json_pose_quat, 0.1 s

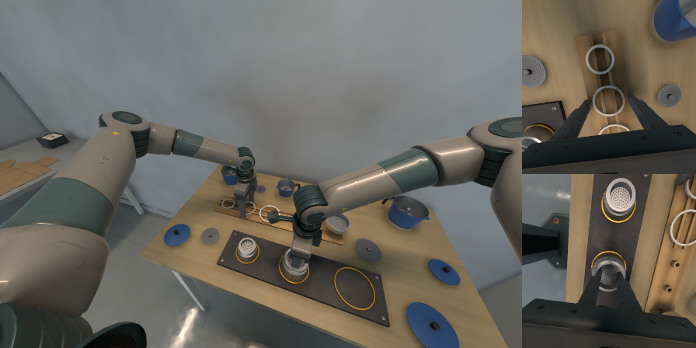R 419 -17 82, 0 0 -100, 100 -5 0, 34. L 622 220 28, 0 0 -100, 100 -5 0, 91. Base. Camera 139 24 640, 75 21 -63, 26 -96 0
{"right": {"position": [0.419, -0.017, 0.082], "rotation": [0.002, 0.725, 0.688, 0.000], "gripper": 0.034}, "left": {"position": [0.622, 0.220, 0.028], "rotation": [0.000, -0.725, -0.688, 0.002], "gripper": 0.091}, "base": [0.000, 0.000, 0.000]}

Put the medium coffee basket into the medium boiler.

{"right": {"position": [0.420, -0.016, 0.083], "rotation": [0.002, 0.725, 0.688, -0.001], "gripper": 0.025}, "left": {"rotation": [-0.002, -0.725, -0.688, -0.001], "gripper": 0.075}}
